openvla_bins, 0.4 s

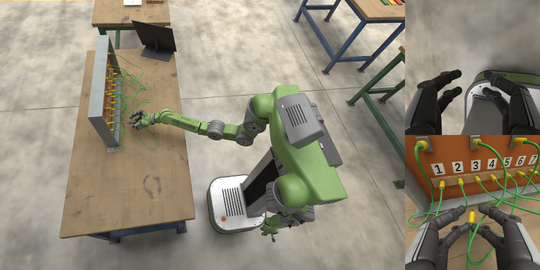R -447 -84 1391, -92 11 37, 9 -86 49, 22, tips 18 -19 146, 18 19 147, -18 3 141, -18 -12 144. L 491 710 1605, 21 55 81, -97 22 10, 40, tips 18 28 147, 18 -28 147, -18 -28 147, -18 28 147. Base. Camera 2112, 8 -49 -87

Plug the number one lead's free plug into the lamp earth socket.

156 141 130 131 70 56 44 128 128 128 128 128 128 128 128 128 128 128 128 128 128 128 128 128 128 82 128 128 128 128 128 128 128 128 128 128 128 128 128 128 128
